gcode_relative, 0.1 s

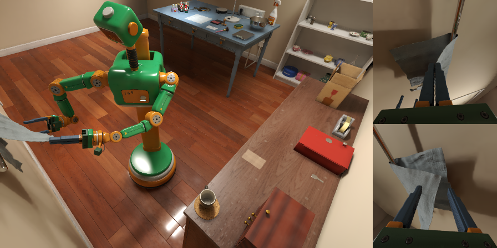R 292 -488 865, 78 -40 49, 51 -6 -86, 55. L 435 -271 959, 33 -89 31, -11 29 95, 2. Camera 908 200 1554, -69 6 -72, 4 100 5

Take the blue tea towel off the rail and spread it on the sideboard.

T1 G91 G1 X4.0 Y-7.7 Z4.9
T2 G91 G1 X0.0 Y0.0 Z0.0 A0.0 B0.0 C0.0 S0.0
